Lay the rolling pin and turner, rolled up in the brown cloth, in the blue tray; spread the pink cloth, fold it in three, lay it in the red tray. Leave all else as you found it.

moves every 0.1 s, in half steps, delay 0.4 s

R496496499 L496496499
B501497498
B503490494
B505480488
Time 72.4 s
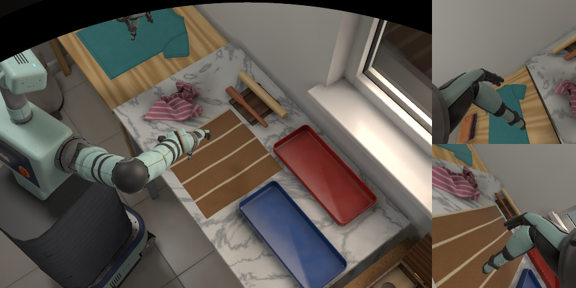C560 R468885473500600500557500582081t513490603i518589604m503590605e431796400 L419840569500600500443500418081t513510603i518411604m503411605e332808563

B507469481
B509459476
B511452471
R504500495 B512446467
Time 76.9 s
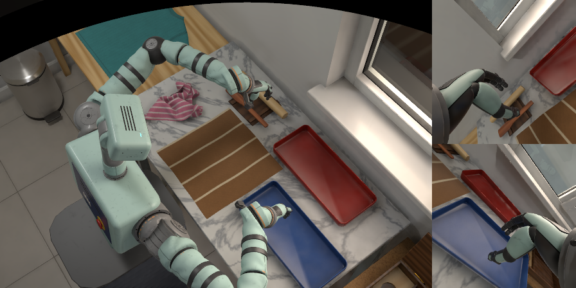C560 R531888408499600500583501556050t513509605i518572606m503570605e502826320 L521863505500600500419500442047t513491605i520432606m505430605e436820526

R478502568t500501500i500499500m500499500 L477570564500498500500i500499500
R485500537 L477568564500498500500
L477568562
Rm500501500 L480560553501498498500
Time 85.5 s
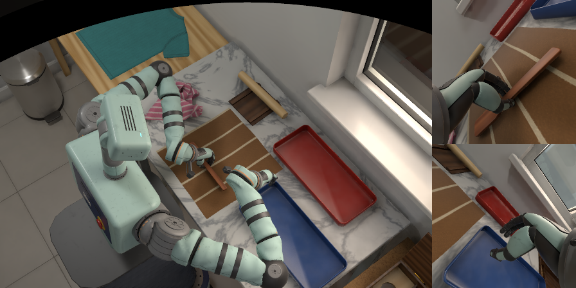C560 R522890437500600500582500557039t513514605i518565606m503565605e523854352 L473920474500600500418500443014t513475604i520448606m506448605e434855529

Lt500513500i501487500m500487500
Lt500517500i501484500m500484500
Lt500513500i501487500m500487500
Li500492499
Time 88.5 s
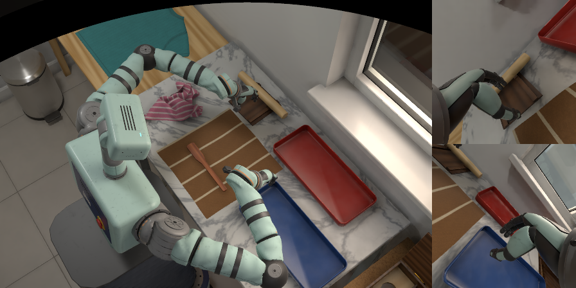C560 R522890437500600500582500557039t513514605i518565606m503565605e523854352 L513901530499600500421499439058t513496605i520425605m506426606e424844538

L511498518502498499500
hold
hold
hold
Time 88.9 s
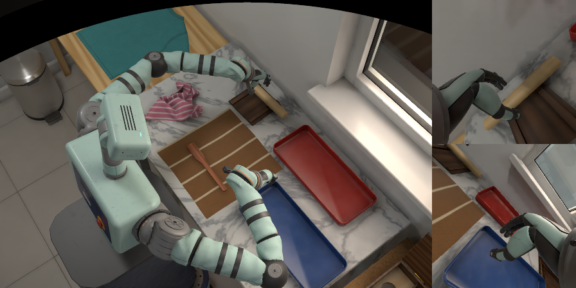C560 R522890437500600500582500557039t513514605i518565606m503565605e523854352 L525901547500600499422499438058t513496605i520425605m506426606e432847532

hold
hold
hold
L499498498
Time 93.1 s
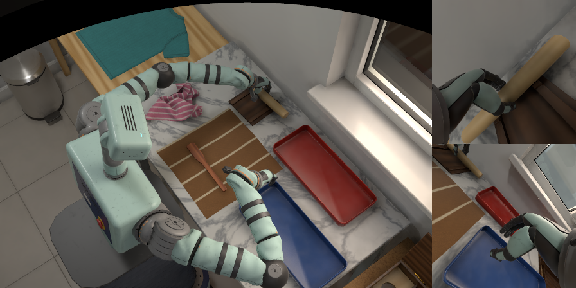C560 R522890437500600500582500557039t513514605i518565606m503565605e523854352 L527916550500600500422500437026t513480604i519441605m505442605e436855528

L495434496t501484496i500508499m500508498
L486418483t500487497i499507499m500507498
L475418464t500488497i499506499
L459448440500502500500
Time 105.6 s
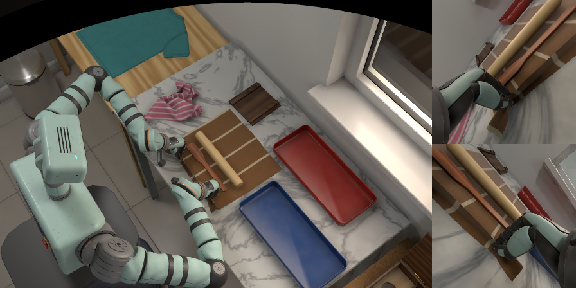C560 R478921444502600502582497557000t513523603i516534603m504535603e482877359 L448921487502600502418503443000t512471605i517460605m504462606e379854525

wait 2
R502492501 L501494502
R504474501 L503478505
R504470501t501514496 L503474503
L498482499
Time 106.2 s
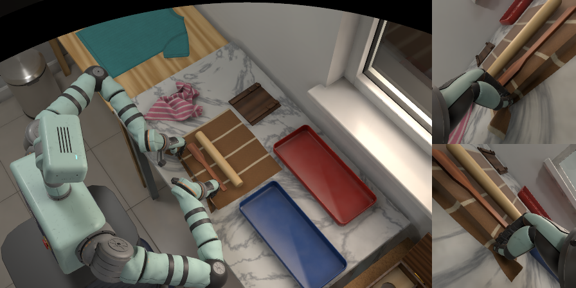C560 R478921444503600502582497557000t513524603i518535603m505534603e482877359 L448921487503600502418503443000t512470605i516460605m505462605e379854525

hold
hold
hold
hold
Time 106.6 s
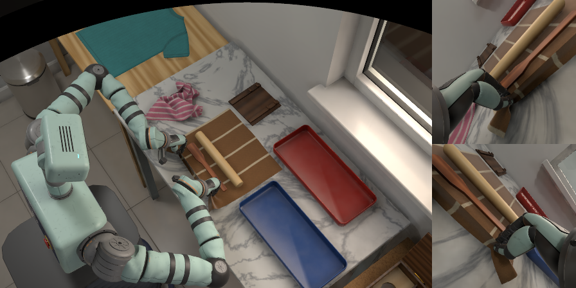C560 R479918445503600502582497557000t513525603i518535603m505534603e483876359 L449918488502600502418503443000t512470605i516460605m505462605e379852525

hold
R500494500 L500496500
R507482504e507484506 L509484505
R517470511 L517470511
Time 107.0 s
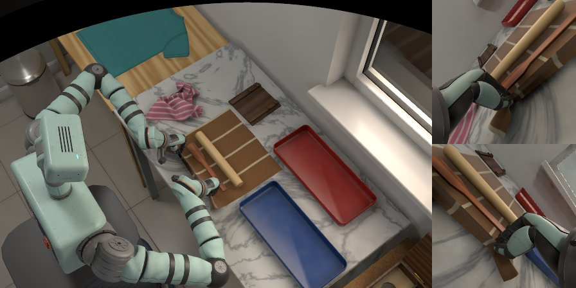C560 R479917445503600502582497557000t513525603i518535603m505535603e483876359 L449917488503600502418503443000t512470605i516460605m505462605e379852525

R524464518499500502500 L524464518499500502500
R526464518 L527464521
R528464519499500504500 L527464521497500503500
R526468518497500503500 L524468518
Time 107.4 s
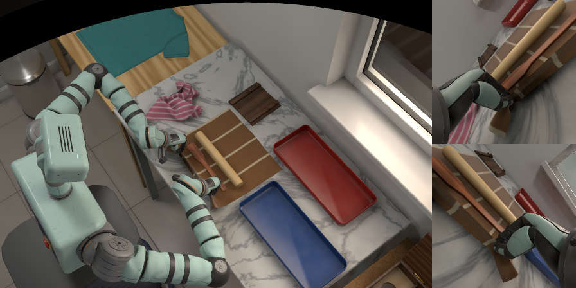C560 R480916445503600502582497557000t513525603i518535603m505535603e484874360 L450916488503600502418503443000t512470605i516460605m505462605e379851525

R514480510 L514480510
L503492503500502500500
R499496498
L499498498500500500500
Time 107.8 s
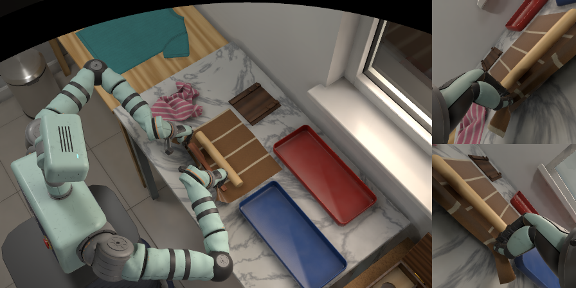C560 R486909449501600501582499557000t513525603i518535603m505535603e486869363 L456909492501600500418501443000t512470605i516460605m505462605e380846525

hold
hold
hold
hold
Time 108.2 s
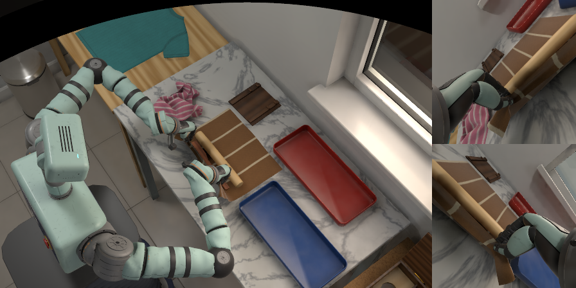C560 R488907451500600500582500557000t513525603i518535603m505535603e486867364 L458907494500600500418500443000t512470605i516460605m505462605e381844525

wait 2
L498496499
R501496502499500502500 L501496502499500502500
R523490515495500509500 L522490517495500509500
R545486530489500517500 L545486532489500516500
R559492540486500521500 L559492540486500521500
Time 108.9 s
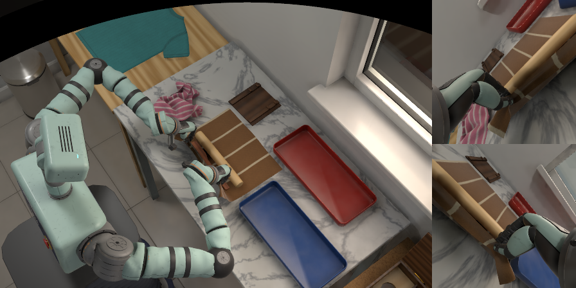C560 R488907451500600500582500557000t513525603i518535603m505535603e486867364 L458907494500600500418500443000t512470605i516460605m505462605e381845525

R562500543486500521500 L562502543485500523500
R561508541486500521500 L558508542486500521500
R556518537486500519500 L553518539486500519500
R542530529489500516500 L542530529489500516500
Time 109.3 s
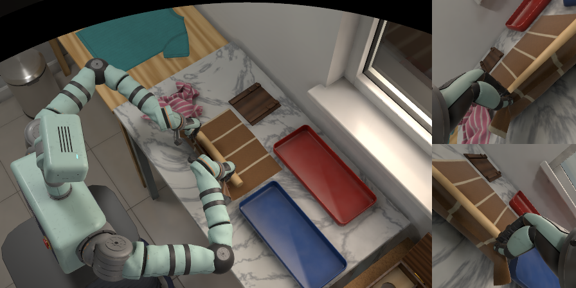C560 R493906454493600495582508557000t513525603i518535603m505535603e486865368 L463905497493600496418492443000t512470605i516460605m505462605e384843524

R526540518493500510500 L525542520493500510500
R507544504 L507546506496500505500
R488540492500500500500 L488542492
R469524476 L466524480
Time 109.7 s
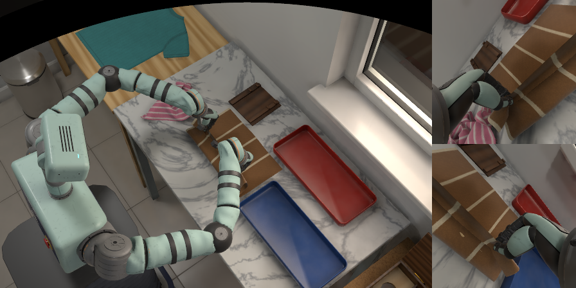C560 R506908463477596484579528554000t513525603i518535603m505535603e484862384 L476908506476596484421472445000t512470605i516460605m505462605e395846516

R457506469 L455506470e472494525
R450498464 L449500466e472488525
R450498464 L449498466
R451498467 L449500466
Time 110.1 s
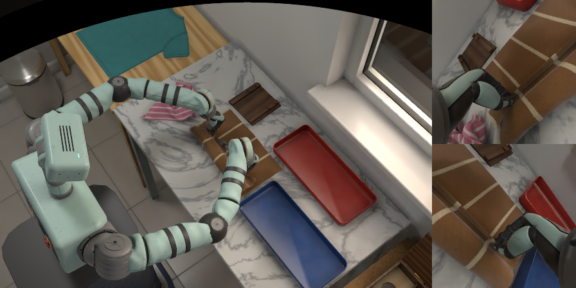C560 R508918465472594480577535553000t513525603i518535603m505535603e481865389 L479918508471594480423465447000t512470605i516459605m505462606e399853511

R451498467 L449500466
R452498465 L449498466
R452498465 L451498467
R451496467 L451498467
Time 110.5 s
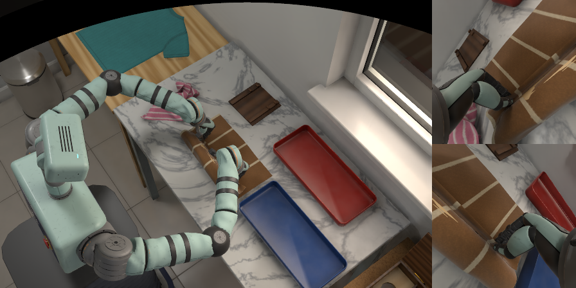C560 R498919458472594481577534554000t513525603i518536603m505535603e483868379 L469919501472594481423466446000t512470605i516459605m505462606e393850517

R457496469 L455498470
R474496482 L472498481
R490498493
hold
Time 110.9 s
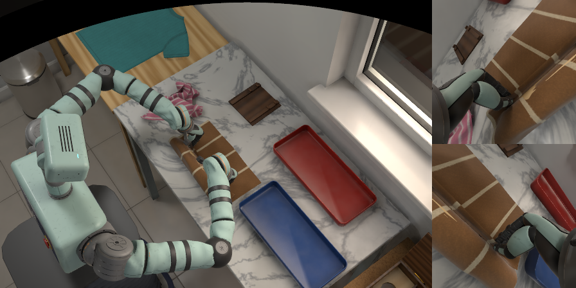C560 R488919451472594481577534554000t513525603i518536603m505535603e485869371 L458919494472594481423466446000t512470605i516459605m505462606e387848521

hold
hold
hold
R500496500i498492496 L499496502t502481493
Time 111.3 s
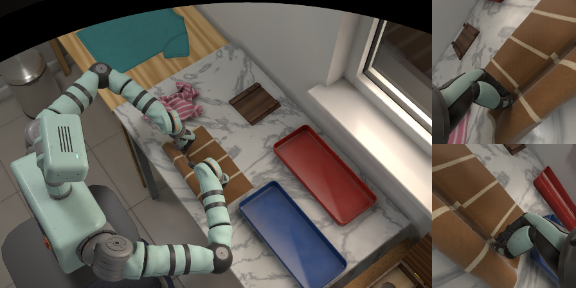C560 R482919447472594481577534553000t513525603i518536603m505535603e485869368 L452919490472594481423466446000t512470605i516459605m505462606e385848523

R503496503t501508498i499500500m499504501 L503496503t502488496i501504498m499500499
R505496504t500498500i501515503m499516502 L505496504t501503499i502489501m499489499
R505494504t500491501i501523502m500525502 L505496504t500513500i502480501m499480500
R505494504t500489501i500523501m499519501 L505494504t500517500i501481500m499477501
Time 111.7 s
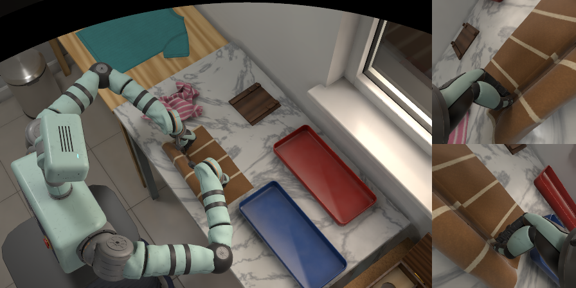C560 R482919447472594480577534553000t513525603i518536603m505535603e485869368 L453919490471594480423465447000t512470605i516459605m505462606e385848523

R507492504t500492501i499516500m499513500 L505492504t500513500i500486499m499485500
R508482507i499507500m499507500 L507482504t500506500i500494499
R508468507m500504500 L508470507501500498500t500501500i500498500
R503452503503500497500 L505452504502500494500
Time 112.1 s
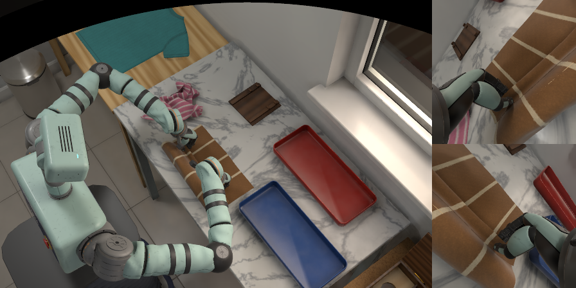C560 R484919448472594480577535553012t513524603i518547605m504549605e485869369 L454919491471594480423465446008t513472604i517451606m504452605e385848523

R496440501509500492500 L499440496503498490500
R481452494517502486500 L489452482508498481500
R468474488523504480500 L479474473513496470500
R460490486526504476500 L474490467514496467500
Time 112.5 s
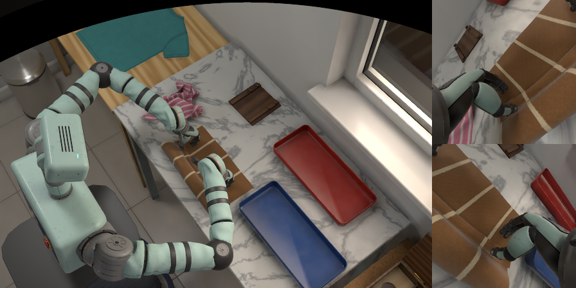C560 R486915449472594480577535553034t513516604i517562605m503562605e486867370 L456915492472594481423466447035t513484604i518437605m503437605e386846523

R458496488528504475500 L472496467512496466500
R460498488528504475500 L472498467512496466500
R460498488528504477500 L474498467514496467500
R460498488526502476500 L474498467514498467500
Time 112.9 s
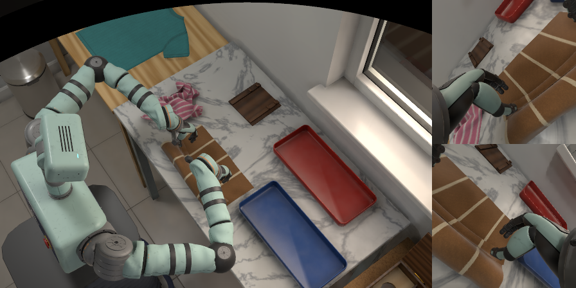C560 R483906449482598492581520555034t513516604i517562605m504563605e487864366 L455906490486598486420481443034t513484604i518437605m503437605e382841525

R460500488526502474500 L472500467512498466500
R458500486528504475500 L473500465512496466500
R460500486528504477500 L475500465514496467500
R465500490523504480500 L477502470513496470500e492582483
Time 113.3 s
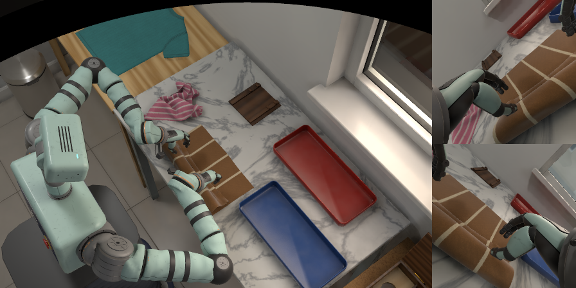C560 R475906447500599513584492554034t513516604i517562605m504563605e485870360 L450906483512599496420508440034t513484604i518438605m503437605e379845526

R471500492518504482500 L482500476509498476500e482582484
R482500497512502489500 L489500488506498485500
hold
hold
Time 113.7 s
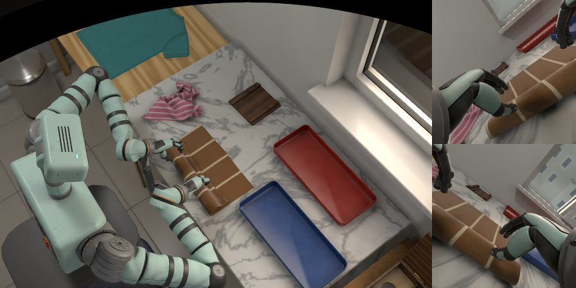C560 R467906445518592534581466548034t513516604i517562605m504563605e480880356 L445906476537593506427533441034t513484604i518438605m503437605e379857525

R499498498
Li500499500
Lt513494501i501491500m500496501
Lt533478494i502473497m500481503
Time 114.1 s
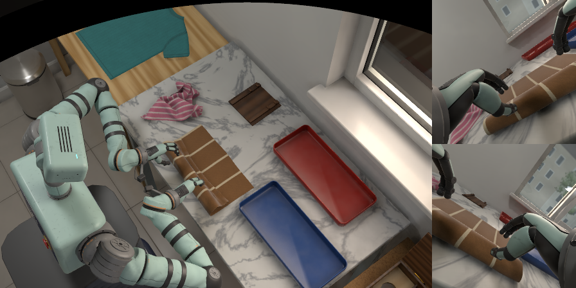C560 R463906444527587541579455543034t513516604i517562605m504563605e477885356 L443906473548587511432544441034t513484604i518438605m503437605e376868522

Lt543461481i503455486m500462499
Lt531449468i503457481m501449487
Lt502446462i503470480m501459483
Lt487463473
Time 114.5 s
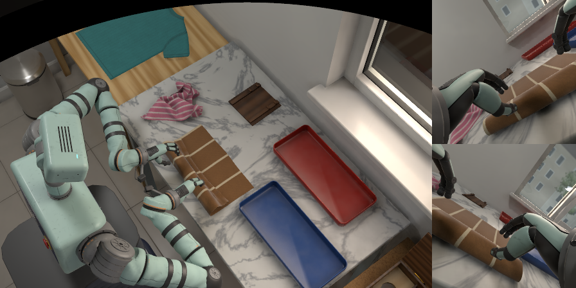C560 R464906444527587541579456543034t513516604i517562605m504563605e477885356 L443906473548587511432544441035t515483605i518435605m503436605e376868522

Lt488483488i501493493m500491493
Lt492495498m500493493
Ri500501500
Rt513506500i501509500m500504501 L499498498i500500499m500496496
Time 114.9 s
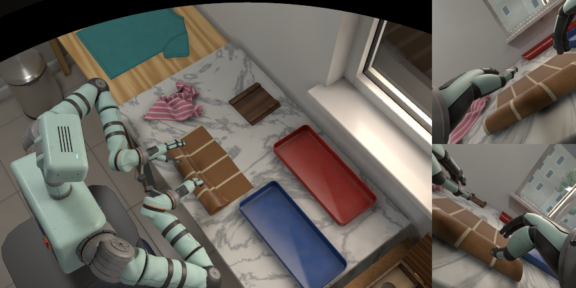C560 R464906444527587541579456543034t513516604i517562605m504563605e477885356 L443906473548587511432544441033t562431574i521386588m503384597e376868522

Rt533522494i502527496m500517502 Li500499499
Rt542539482i504544487m500546495 Li500500499
Rt531552468i504543480m500557483 Li500501500
Rt502554462i503528483m500544480 Li500501501
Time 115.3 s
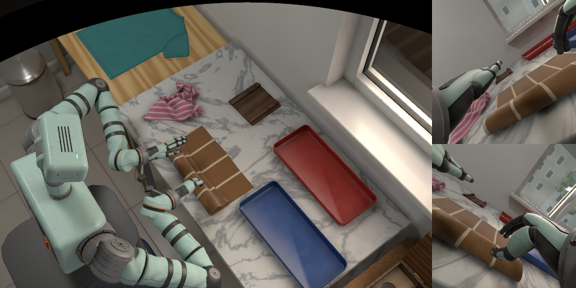C560 R464906444527587541579456543034t513516604i517562605m504563605e477885356 L443906473548587511432544441025t547413563i523379581m504373587e376868522

Rm500518488
Rt487516489i501507494m500507493
Rt492505498i500505495m500504495
R497502497 L496502499
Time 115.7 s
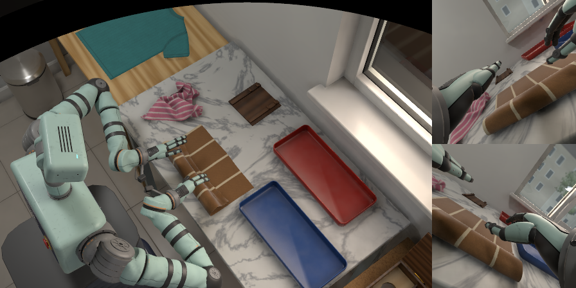C560 R464906444527587541579456543042t558551589i521604595m503606603e477885356 L443906473548587511432544441025t546413563i522380581m504371586e377868522

R486526490 L486526492e483536493
R474552482e487518488 L476552482e466570482
R468568480e483522487 L471568479e454584474
R470572481e483522489 L472574481e457570475
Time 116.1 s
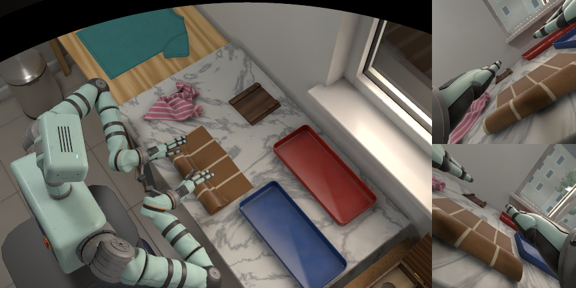C560 R464906444527587541579456543024t549586563i523619583m503627588e477885356 L443906473548587511432544441025t546413563i522379581m504371586e377868522

R481566488 L483566489e478540483
R499552498 L496550499e496514493
R523530513 L521530514e512490501
R542510529 L542512527e522474509
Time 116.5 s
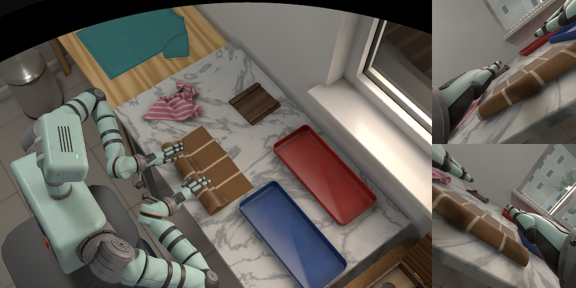C560 R459916441527587541579455543025t547587562i522620581m503628585e474889353 L439916470548587511432544441025t546413563i523380581m504371586e370881519

R550502536 L550506536e526466512
R552500536 L552504536e526466510
R552500534 L552500536m499503503e527468508
R552498534 L552500536m499504504e525470507
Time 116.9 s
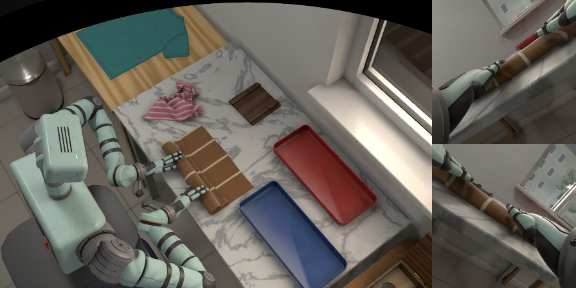C560 R459928441527587541578455543025t547587562i522621581m503629585e473891353 L439928470548587511432545442026t546413563i523379581m504370584e368886516

R554498537 L553500539e526472505
R552498536 L553498539m499503503e524472503
R552498536t499500501 L551500538e525474499
R552496536 L552500536e526476497
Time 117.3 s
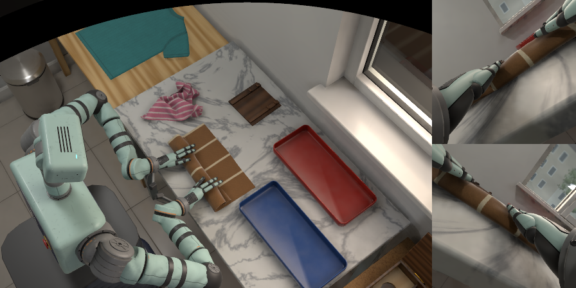C560 R471929449527587541579455543025t547587562i522621581m503629585e478885358 L451929478548587511432545442026t546413562i523379581m504369584e374879518

R552498536 L552500536e526480495
R551498534t499499502 L550498536m499501501e524482495
R535478523t500499503 L536478525t499501502m500499499e516476501
R514456510t499499503 L514456510t499501502e506470508
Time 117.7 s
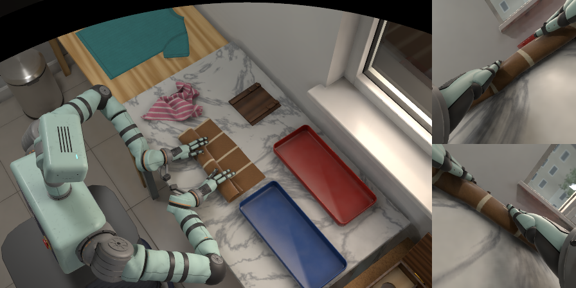C560 R482929457527587541578455543025t548588561i522621581m503629585e481879364 L463929487548587511432545442024t547412562i523379581m504372586e379873519

R486440492t499500501 L486440492m500498499e494472515
R460440474t499501499 L462436472m500499499e485480516
R437456459 L438456457t500500499e478498512
R424476448 L424476446e475516507
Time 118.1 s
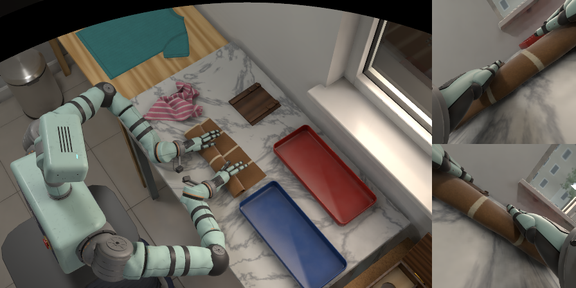C560 R493927464526587541579456543025t547587563i522621581m503629585e483874368 L473928494548587511432544441024t547413562i523379581m503373587e384868518

R427488449 L427488449e477526501
R439492459t501500500 L441492460e482526499
R465494477 L466496475t499499500
R488498492t499500500
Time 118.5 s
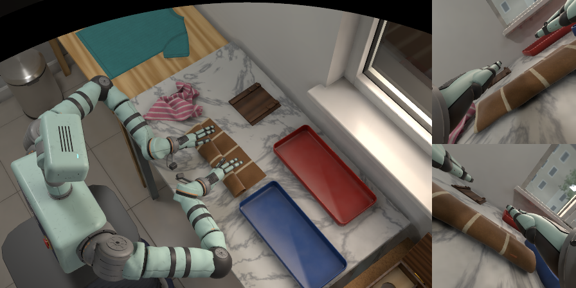C560 R486916460527587541579456543025t546587563i522621581m503629585e484872364 L466916489548587511432544441025t546413563i523379581m503372586e380864522

Rt498501500 Lt500499500
Rt497501500 Lt501500500
R500496500498498501500t496501500 L500496500499500502500
R509492505493496508500t499500500 L508492509493502508500t501501500
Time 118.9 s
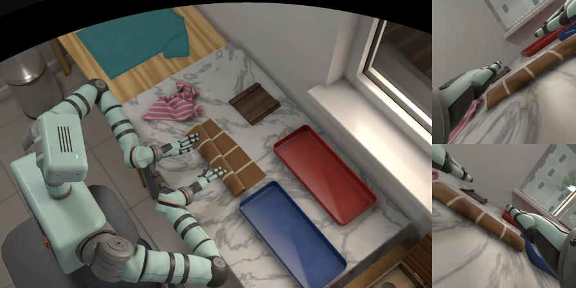C560 R474914451527587541579456543025t547587562i522621581m503629585e482876360 L454915480548587511432545441025t546413562i523379581m503371586e376869522

R522488511487496517500t502499500 L518488518489504517500
R533484516482494524500t503499500 L526484524484506525500t500500501
R536482519481492530500 L531482528481508530500e513428514
R538480520481492530500 L531478528479508529500e514428510
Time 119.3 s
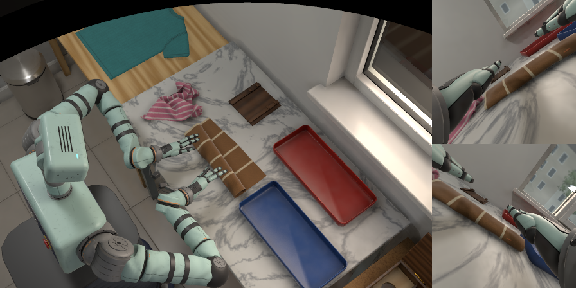C560 R474915451526588541579456544024t544588563i522621581m503629585e483876360 L454915480547588511432544441025t547413562i523379581m503371586e376869522

R538478520479492529500 L531478528479508529500
R536478519479492529500 L531478528479508529500
R536482519481494530500 L531482528479506527500
R533500516484494527500 L526500524482506526500
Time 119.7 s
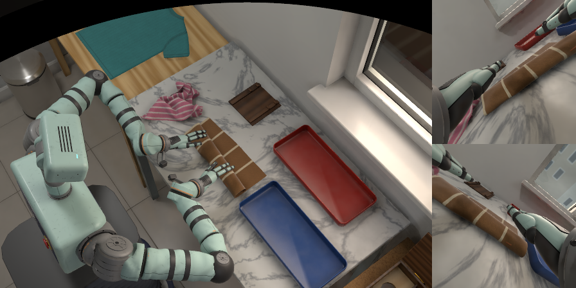C560 R480913454509595530582476552025t546587562i522621581m503629585e487866361 L459913485531595498423524441025t547413563i523380581m503371585e378857525

R523520513487494521500 L520520518486506521500
R511540505492496514500 L510538509490504512500
R497550495 L496548499496502505500
R474538482498500501500 L474540482497500503500
